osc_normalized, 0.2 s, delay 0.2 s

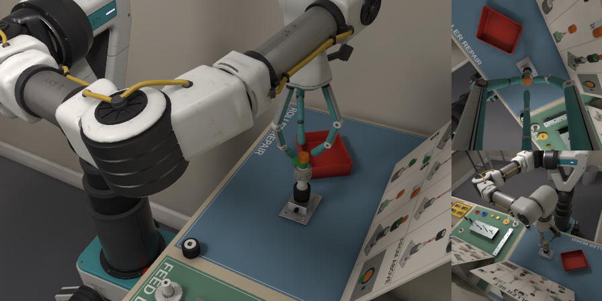R 508 6 937, 0 0 -100, 44 -90 0, 32, tips 0 -22 200, 19 11 199, -19 11 200. Camera 705 -646 1476, -38 68 -62, 90 44 -7

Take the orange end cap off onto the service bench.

[-0.002, 0.001, -0.005, 0.000, 0.000, 0.000, 0.64, 0.000, 0.000, 0.000, 0.000, 0.000, 0.000, 0.000, 0.000, 0.000]
